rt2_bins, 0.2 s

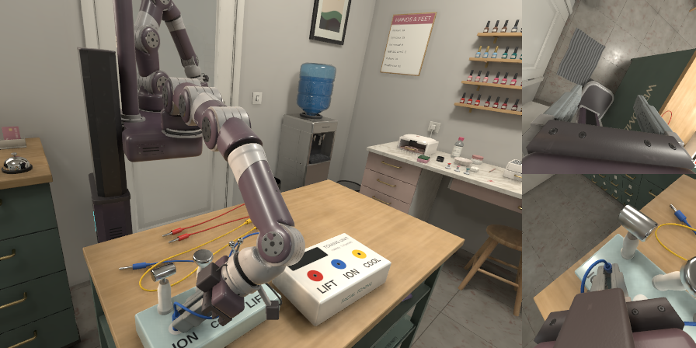R -97 -676 69, -61 33 -72, 44 90 3, 13. L 300 254 263, 28 -9 -96, 41 -89 20, 94. Base. Camera -213 -1046 499, 52 77 -36, 85 -53 9

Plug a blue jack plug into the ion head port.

0 128 128 129 128 128 128 255 128 128 128 128 128 128 0 128 128 128
